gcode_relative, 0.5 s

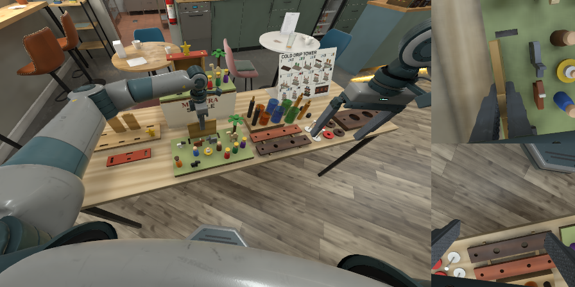R 479 -353 280, 0 0 -100, 0 100 0, 128. L 637 132 99, 0 0 -100, -93 -37 0, 10. Base. Camera 129 7 638, 60 7 -80, 11 -99 0

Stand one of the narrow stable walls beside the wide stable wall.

T2 G91 G1 X-0.1 Y0.1 Z2.9 A0.1 B0.1 C-0.5 S20.8
